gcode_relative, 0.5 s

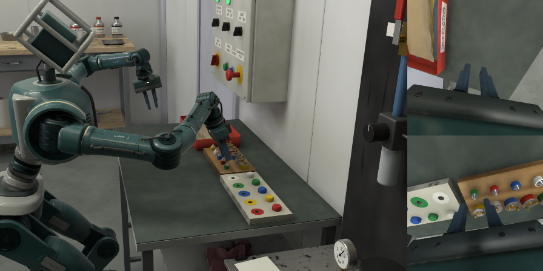R 591 -97 73, 34 -1 -94, -1 100 -1, 34. L 402 333 143, 21 0 -98, -98 0 -21, 20. Base. Camera 138 -1499 679, 24 91 -34, 97 -25 1

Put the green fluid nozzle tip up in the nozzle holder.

T1 G91 G1 X3.2 Y0.0 Z-28.1
